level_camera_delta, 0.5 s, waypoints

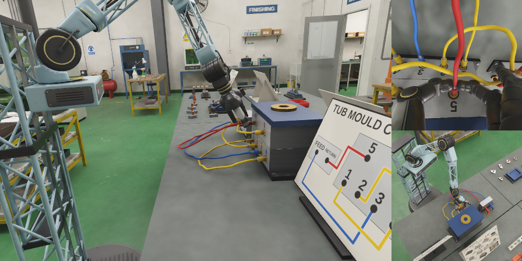R 204 312 1058, 47 88 8, -6 -6 100, 3, tips 0 -18 157, 30 95 176, 0 8 159, -30 99 175. Camera 457, -2 30 95, 100 5 0

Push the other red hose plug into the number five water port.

R516500500500501501497t500522486i500501500m500466474r500500500
